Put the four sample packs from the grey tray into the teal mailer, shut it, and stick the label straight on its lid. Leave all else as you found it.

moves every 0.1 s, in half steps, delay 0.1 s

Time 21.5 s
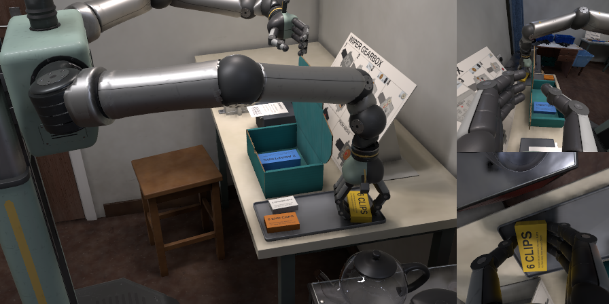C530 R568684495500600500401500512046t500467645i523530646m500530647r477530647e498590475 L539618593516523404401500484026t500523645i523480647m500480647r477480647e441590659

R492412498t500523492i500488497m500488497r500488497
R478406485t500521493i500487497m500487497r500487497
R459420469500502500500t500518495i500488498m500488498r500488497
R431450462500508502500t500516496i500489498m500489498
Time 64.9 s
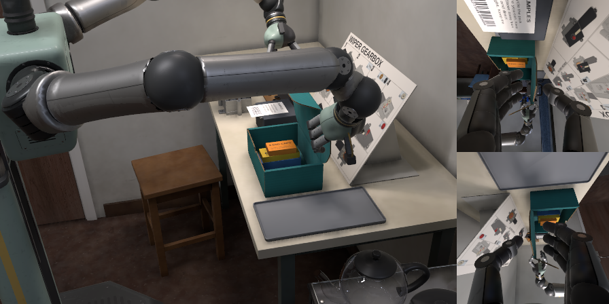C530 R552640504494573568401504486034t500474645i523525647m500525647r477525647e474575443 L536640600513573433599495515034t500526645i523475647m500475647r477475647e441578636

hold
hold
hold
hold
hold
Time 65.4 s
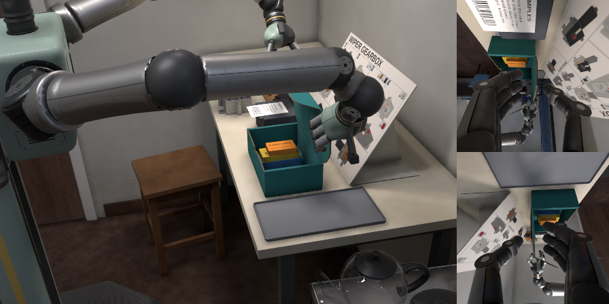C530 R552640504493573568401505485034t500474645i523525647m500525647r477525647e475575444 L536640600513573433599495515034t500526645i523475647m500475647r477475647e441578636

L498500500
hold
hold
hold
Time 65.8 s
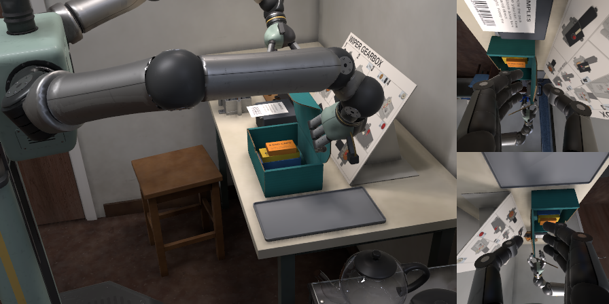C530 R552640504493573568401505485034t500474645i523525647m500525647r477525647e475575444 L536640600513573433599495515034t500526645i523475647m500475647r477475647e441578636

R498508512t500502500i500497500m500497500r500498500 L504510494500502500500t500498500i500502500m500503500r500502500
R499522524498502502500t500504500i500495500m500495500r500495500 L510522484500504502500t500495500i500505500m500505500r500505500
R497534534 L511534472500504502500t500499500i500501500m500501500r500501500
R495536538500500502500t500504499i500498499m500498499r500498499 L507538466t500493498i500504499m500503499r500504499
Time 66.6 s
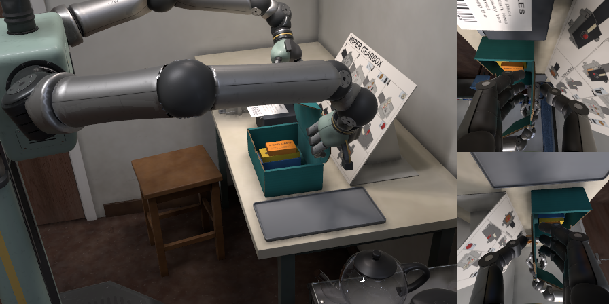C530 R552650514492573568401503485019t500482644i523519646m500518646r477519646e478580447 L539651591511573433599496512025t500522644i523479646m500479646r477479646e446585629

Rt500497501 Lt500497500i500502500m500502500r500502500
Lt500504502i500498501m500498501r500498501
Lt500503501
hold
R498498502t500503500i500497500m500497500r500496500 L496500500t500497500i500503500m500503500r500503500
Rt500504500i500495500m500495500r500495500 Lt500495500i500505500m500505500r500505500
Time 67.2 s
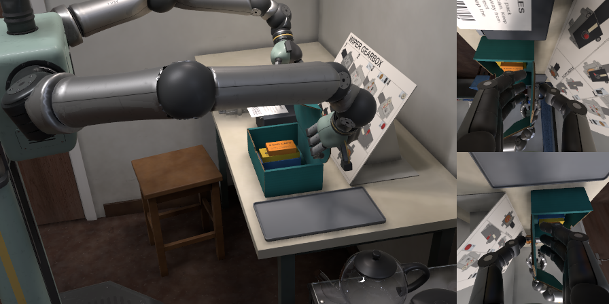C530 R552650514492573568401503485023t500479645i523520647m500520647r477520647e478581447 L539651591511573433599496512022t500520645i523480647m500480647r477480647e446585629

R496498504t500504500r500495500 Li500505500m500506500r500505500
Rt500504500i500495500m500495500r500495500 Lt500495500i500505500m500505500r500505500
Rt500504500i500495500m500495500r500495500 Lt500495500i500505500m500506500r500505500
R496498500t500504500i500495500m500495500r500495500 Li500505500m500506500r500505500
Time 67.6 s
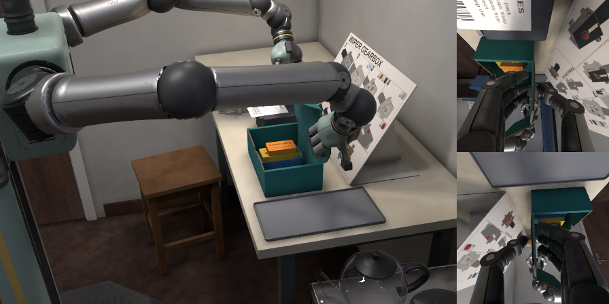C530 R552650514492573568401503485015t500482645i523515647m500515647r477515647e478581447 L540651591511573433599496512013t500516645i523485647m500485647r477485647e446586629

R494498500500506500500t500504500i500495500m500495500r500494500 L492500498500494500500t500495500i500505500m500506500r500505500
R488500500500516502500t500504500i500495500m500495500r500494500 L486500498498484502500t500495500i500506500m500506500r500506500
R480498501500526504500t500504500i500495500m500495500r500494500 L478498499498476504500i500506500m500506500r500506500
R474498501502530506500t500504500i500495500m500495500r500495500 L474498497496470506500t500499500i500503500m500502500r500503500
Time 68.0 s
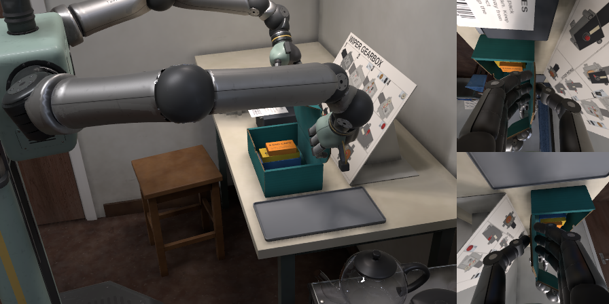C530 R551651514496573568400502491005t500487645i523510647m500510647r477509647e476582443 L539651591514573433598497518002t500511645i523491647m500492647r477491647e444585633

R472498503504534508500t500504499i500498499m500498499r500497499 L474498493494464506500t500491496i500504498m500505498r500504498e464520565
R472498505504540508500t500513494i500494497m500494497r500492496 L474500491494460506500t500481490i500508495m500509495r500509495
R472500509506542508500t500522488i500491495m500490495r500487493 L474502489492460504500t500474485i500511494m500512493r500513493
R470500511508542508500t500524486i500490495m500489495r500485493 L474502485490458504500i500509495
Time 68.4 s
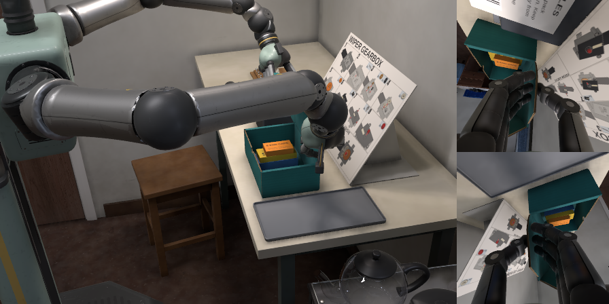C530 R547651514510572569402497517000t500488645i523505646m500506646r477507647e469586430 L534652590528572437590502543000t500510645i523495646m500494647r477492647e435587648

R470500515510544508500t500524487i500491496m500488495r500484493 L475502481488454504500i500509496m500513494r500514494
R473502519512546508500t500523487 L477504477486454502500
R473502523514546506500 L479504473482454503500
R475502525516546506500i500490495 L483504470482454501500r500514493
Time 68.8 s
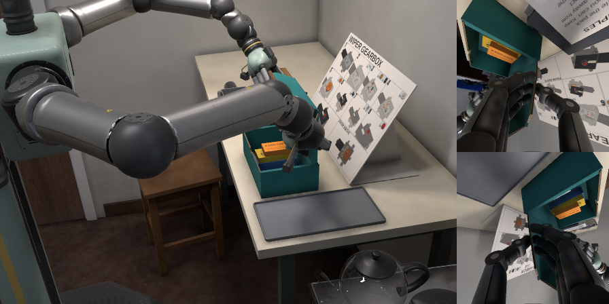C530 R541651516529568567413489549000t500490644i523504645m500505646r477506647e461592420 L530652587547568444570509570000t500509644i523496645m500494646r477493647e426593659

R479502525518544503500 L487504470482456499500
R481502525518542501500 L487504472482458497500
R483502525516540502500 L491504472482460497500t500477487i500511495e502524500
R485500526516536502500 L493502474482462495500e508518496
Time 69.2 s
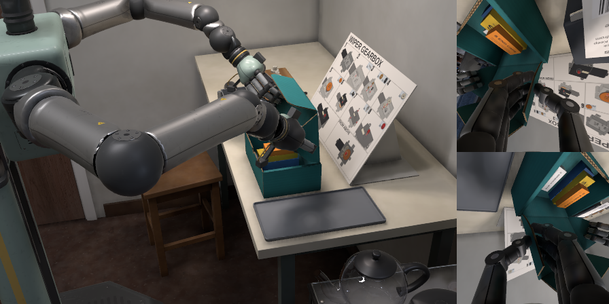C530 R538652520550561562435480573000t500491643i523505645m500505646r477505647e457596416 L527653581564562455543519588000t500509644i523495645m500494647r477493647e423600663

R487502524516534498500 L495504474486466490500
R487506522514532492500t500521489i500487494m500487494 L493506476490468488500
R483508521512526484500e514510512 L489508478493472482500
R478514513509516478500 L485516482497482474500
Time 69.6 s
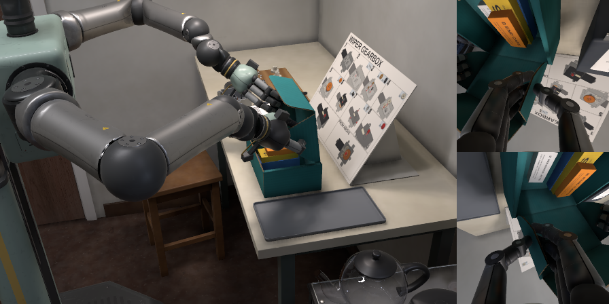C530 R536652524566554552456472585000t500491643i523505646m500506647r477506647e459599417 L526653577578554469519527594000t500508643i523494646m500494647r477493647e424604661

R476520509507508472500 L482522487501492468500
R476524505507502468500 L480528491503500466500i500513494
R478524503505500466500i500485492m500487493e498564504 L480528493505502466500t500479489m500515493
R482524501505500466500e502568512 L482528495505502468500
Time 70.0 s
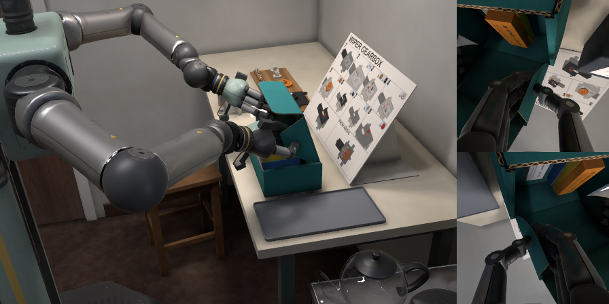C530 R532656525579537548458475587000t500491643i523506646m500506647r477505647e458606416 L523657575590537476516524596000t500508643i523493646m500493647r477493647e422613662

R486522500503498472500 L486524496503502472500
R492514500503498478500 L490518496503502478500
R494508502502500486500 L492512498504502486500
R496504502
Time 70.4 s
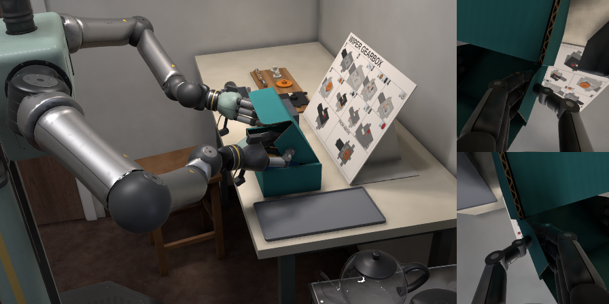C530 R529660525585521549455481587000t500491643i523506646m500506647r477505647e458617419 L521660575595521477519519596000t500508643i523494646m500494647r477493647e421622660

R498500502500498496500
hold
hold
R496498500496492498500t500516493i500488494m500489495r500488494 L498502498502504498500
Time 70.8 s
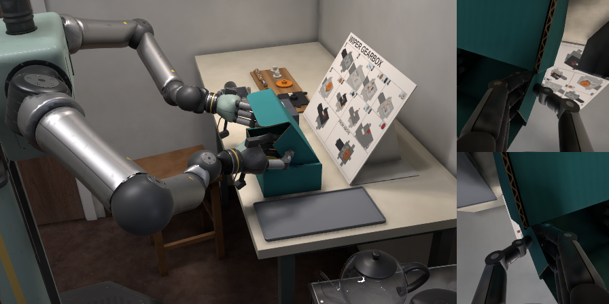C530 R529661525585517549454482587000t500491643i523505646m500506646r477505647e459618419 L520661575596518477520517596000t500508643i523494646m500494647r477493647e421623660

R496498496490486498500t500506498i500495498m500496498r500495498 L498502500504508498500i500514493r500515492
R496498496490486498500t500499500i500501500m500501500r500501500 L496502502506508500500
R496498496492488498500 L496502504506508500500
R496498498494490498500m500501500r500501500
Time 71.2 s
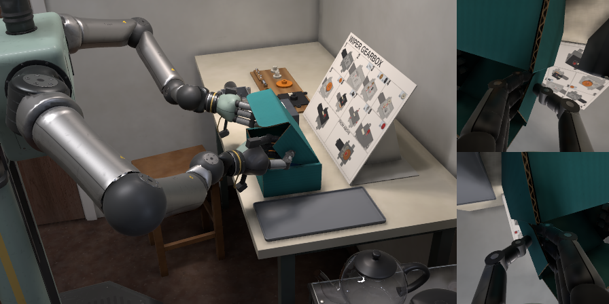C530 R529661524582519554448487584000t500490644i523507647m500507647r477506648e456615416 L520661575595518474523515596000t500508643i523494646m500494647r477493647e420622661

R496498498496492500500t500500499i500500499r500501499
Rt500498500i500502500m500502500r500503500
R496496500498498500500t500493500i500508500m500508500r500508500
R482494499t500487501i500512500m500512500r500513500
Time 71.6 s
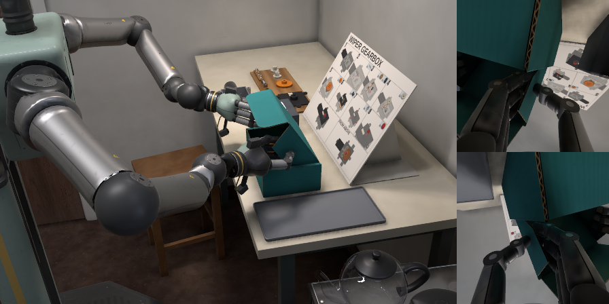C530 R528661523579521558443490581003t500487644i523508646m500508647r477507647e454613414 L520661576594519472525514596000t500508643i523494646m500494647r477493647e419621662

R464490495t500482501i500514500m500514500r500514500
R436484486t500479500i500513500m500514500r500514499
R421476474496496500500t500486500i500513500m500513500r500513499
R447474455488488506500t500489500i500512500m500513500r500513500
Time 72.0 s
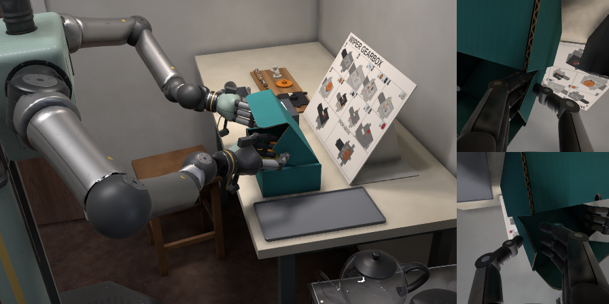C530 R521659522579521558443490581032t500472645i523521646m500521647r477521647e450613411 L520662576594519472525514596000t500508643i523494646m500494647r477493647e419621662

R484478436480480511500t500491500i500512500m500512500r500513500
R504480434474476515500i500510500m500510499r500510500 Lt500480490m500515492
R509476452468470517500t500496500m500506500
R515470470465468519500t500499500
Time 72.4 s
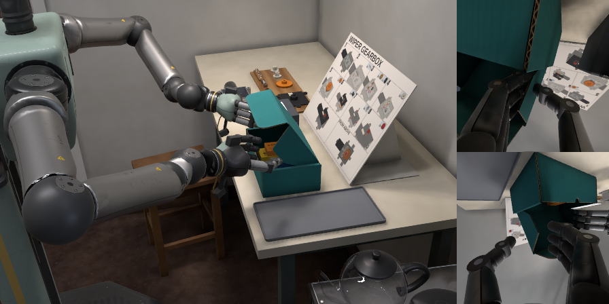C530 R514654510569534564433496574057t500460645i523535646m500535647r477535647e431604400 L520662576594519472525513596000t500508643i523494646m500494647r477493647e419621662

R520466483461466521500t500501500
R524458495457460525500m500501500
R526450505453458525500
R526448509453458525500e628446580
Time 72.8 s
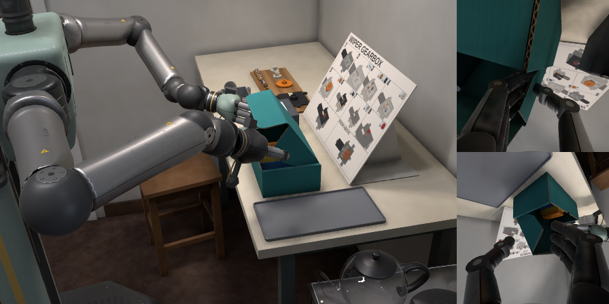C530 R517648506544561566416503554061t500459645i523538646m500538647r477538647e436600402 L520662575594519472525513596000t500508643i523494646m500494647r477493647e419621662

R524446515451456525500e633426602
R523448521451456525500e624404625
R519456531455458525500e604386645
R517462538459462521500e581380660
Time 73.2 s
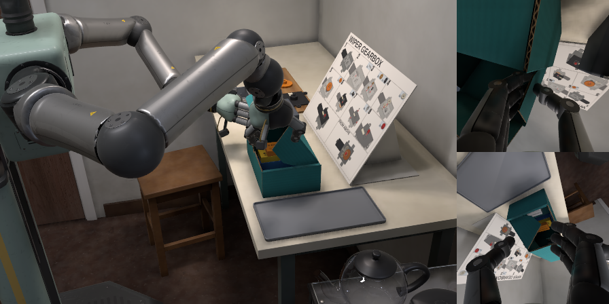C530 R521639508515584552404500527062t500460645i523538646m500539647r477538646e462586421 L520662575594519472525513596000t500508643i523494646m500494647r477493647e419621662

R513468544461466519500e557390670
R510480562466470515500e543410681
R504494578472474513500e525432687
R500506584474478513500e510454694
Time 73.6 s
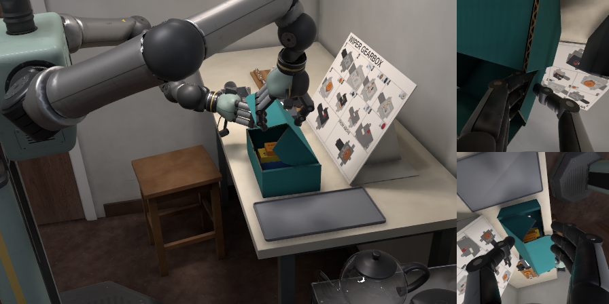C530 R525633518487596524401487498062t500460645i523538646m500539647r477538646e475563456 L520662576594519472526513596000t500508643i523494646m500494647r477493647e419621662

R501516590478480511500e496478698
R498524574484486506500e488498654
R497530538492492502500e494510576
R498526508e503510520
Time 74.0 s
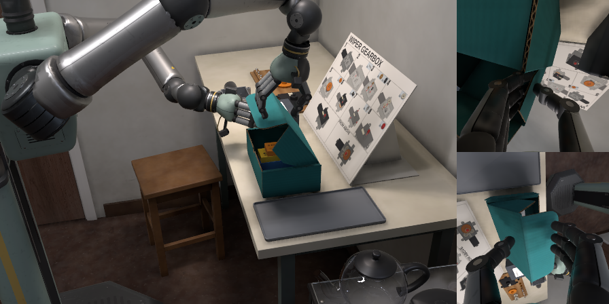C530 R525636536476597505404477487062t500460645i523538646m500539647r477538646e475557494 L520662576594518472526514596000t500508643i523495646m500494647r477492647e420621662

R498514496 L500498494t500481491m500516492r500517491
hold
hold
hold
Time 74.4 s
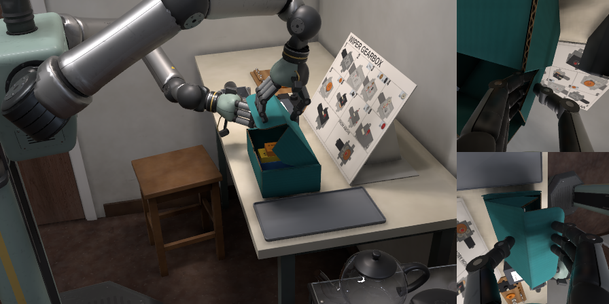C530 R525640537476597504404477486062t500460645i523538646m500539647r477538646e475558495 L520662576594519472525513596000t500508644i523495646m500494647r477492647e419621662

L498498500502506500500t500490496i500507497m500508496r500509496
R496500496 L496498502506510500500t500501500i500500501m500501500r500501500
L494498502506510500500i500499500m500499500r500499500
L494498502504508500500t500501500
